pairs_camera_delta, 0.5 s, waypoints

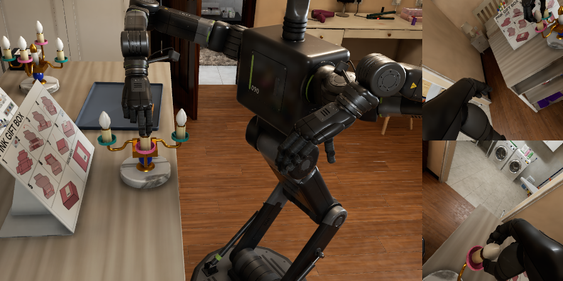R -180 -37 1094, -6 83 56, 17 56 -81, 25, tips 15 27 124, 24 67 125, 6 67 125, -10 41 57, -22 41 53. L 199 42 847, -6 85 52, 97 -7 22, 96, tips 15 12 123, 21 -106 124, 4 -106 125, -13 -107 122, -28 -104 102. Base. Camera 1652, 5 -85 -52

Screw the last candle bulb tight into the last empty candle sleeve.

R: position x=+0 y=+1 z=+0 rotation rx=-3.1 ry=+41.9 rz=+28.0 grip=-15 thumb thumb_x=+2 thumb_y=+18 thumb_z=-6 index index_x=-1 index_y=-8 index_z=-2 middle middle_x=+0 middle_y=-9 middle_z=-3 ring ring_x=+0 ring_y=+1 ring_z=-1 little little_x=+0 little_y=+1 little_z=-2 | L: position x=+0 y=+0 z=+0 | base forward=+0 left=+0 turn_left=+0.0
